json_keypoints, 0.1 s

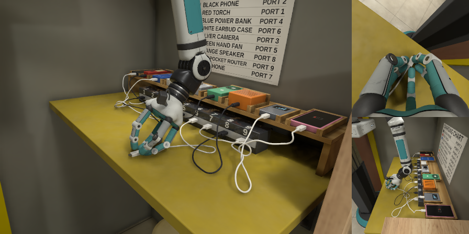R 335 -209 18, -65 1 -76, 25 95 -20, 18, tips 0 -18 147, 18 -6 147, 11 15 147, -6 14 145, -13 -7 145. Base. Camera 38 -675 300, 62 71 -34, 77 -64 5
{"arm": {"points": [412.4, -210.1, 109.7, 330.1, -227.3, 22.0, 339.7, -190.8, 14.2], "thumb": [0.0, -17.6, 147.1], "index": [18.2, -5.8, 147.1], "middle": [11.5, 15.4, 146.8], "ring": [-6.0, 13.6, 144.6], "little": [-12.6, -7.2, 144.8]}, "base": [0.0, 0.0, 0.000]}

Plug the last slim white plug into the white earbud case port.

{"arm": {"points": [413.2, -209.8, 105.0, 331.8, -224.4, 16.5, 340.1, -193.1, 9.9], "thumb": [0.0, -13.4, 147.0], "index": [13.5, -4.2, 147.0], "middle": [9.0, 12.4, 146.9], "ring": [-8.4, 11.0, 146.5], "little": [-13.5, -4.7, 146.9]}}
